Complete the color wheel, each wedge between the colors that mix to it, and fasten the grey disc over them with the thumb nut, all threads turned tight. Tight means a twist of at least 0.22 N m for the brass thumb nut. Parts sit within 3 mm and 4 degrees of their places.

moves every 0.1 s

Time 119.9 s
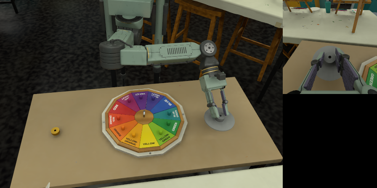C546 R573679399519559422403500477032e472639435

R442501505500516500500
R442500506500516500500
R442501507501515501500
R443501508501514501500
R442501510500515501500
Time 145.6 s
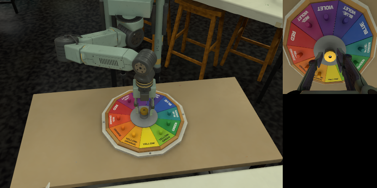C546 R504691412500600500599500513041e426647455

R501500500499444500500e500498501
R500500500500450500500
R499500500500458500500
R500500500500475500500
R500500500
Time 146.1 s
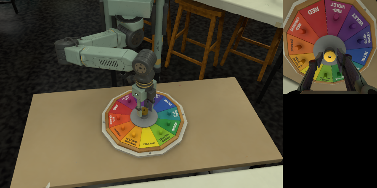C546 R504691412501600500568499573041e426650455

hold
hold
R500500500500516500480
R500500500500534500500
R500500500500548500500
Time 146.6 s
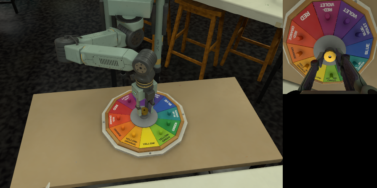C546 R504691412500600500588500548033e426648455

R500500500500553500500
R500500501501556500500e501478508
R500500501501558500500
R501500501500558500500
R501500501500558500500e500493503
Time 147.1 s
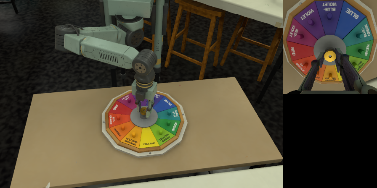C546 R503691412500600500587500451031e426637459

R501500501500558499500
R501500500500558499500e499504499
R501500500500557500500e500502499
R501500500500557499500e499506498
R501500500500558499500
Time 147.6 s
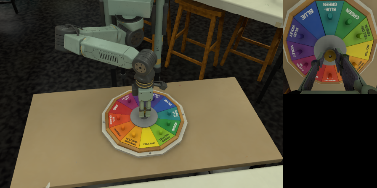C546 R503691412500600500501500400031e426638459

R500500500500558499500e500500500
R500500500500557500500e500501500
R500500500501558500500e500504498
R500500500501558500500e499501500
R500500500500557500500e500502499
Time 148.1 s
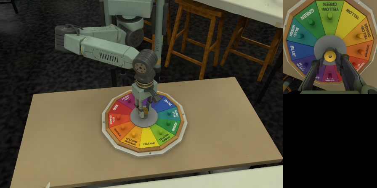C546 R504691412500600500414500449031e426638459

R500500500500558500500e500501500
R500500500500557499500e500497502
R499500500500558499500e499499501
R499500500501557499500e499499501
R499500500501558500500e499503499
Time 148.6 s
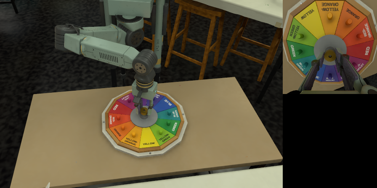C546 R504691412501600500412501548031e426637459

R499500500500557500500e500501500
R499500500500559500500e499504499
R499500501501557500500
R499500501501551500500
R499500501500538500510e503487505
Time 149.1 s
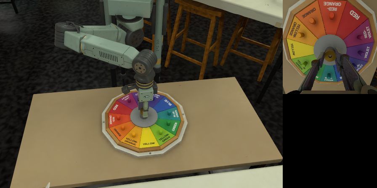C546 R504692412501600500490501600031e427635460

R499500501500508500500
R499500501501477500500
R500500500500456501500
R501501500500447501500
R501500500500444500500e498522491
